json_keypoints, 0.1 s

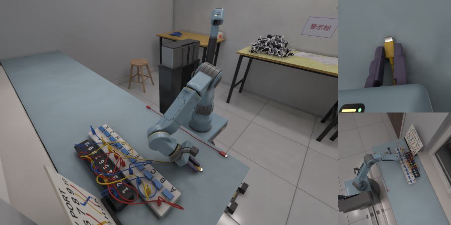R 316 -452 14, 73 32 -60, 40 -92 0, 16. Base. Camera 478 -781 555, -55 58 -60, 72 70 2
{"arm": {"points": [228.0, -490.9, 85.9, 308.6, -436.0, 13.8, 322.9, -468.5, 13.8]}, "base": [0.0, 0.0, 0.000]}

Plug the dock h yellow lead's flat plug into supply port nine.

{"arm": {"points": [229.0, -491.0, 83.9, 311.2, -439.6, 11.8, 322.3, -464.9, 11.8]}}
